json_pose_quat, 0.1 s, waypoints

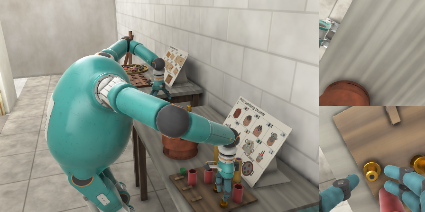R 393 -451 74, -1 -1 -100, 29 96 -1, 33, tips 0 -26 145, 12 25 146, -12 25 146. L 363 245 191, 0 2 -100, 87 50 1, 126, tips 0 95 132, 12 -93 134, -12 -93 134. Base. Camera -85 -1190 769, 28 89 -37, 95 -30 -2
{"right": {"position": [0.393, -0.451, 0.074], "rotation": [0.007, -0.144, -0.989, 0.004], "gripper": 0.033, "thumb": [0.000, -0.026, 0.145], "index": [0.012, 0.025, 0.146], "middle": [-0.012, 0.025, 0.146]}, "left": {"position": [0.363, 0.245, 0.191], "rotation": [0.004, -0.499, -0.866, -0.010], "gripper": 0.126, "thumb": [0.000, 0.095, 0.132], "index": [0.012, -0.093, 0.134], "middle": [-0.012, -0.093, 0.134]}, "base": [0.000, 0.000, 0.000]}

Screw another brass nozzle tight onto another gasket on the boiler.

{"right": {"position": [0.395, -0.453, 0.063], "rotation": [0.007, -0.146, -0.989, 0.002], "index": [0.012, 0.024, 0.146], "middle": [-0.012, 0.024, 0.146]}, "left": {"position": [0.363, 0.245, 0.190], "thumb": [0.000, 0.095, 0.131], "index": [0.012, -0.094, 0.134], "middle": [-0.012, -0.094, 0.134]}, "base": [-0.001, 0.000, 0.000]}
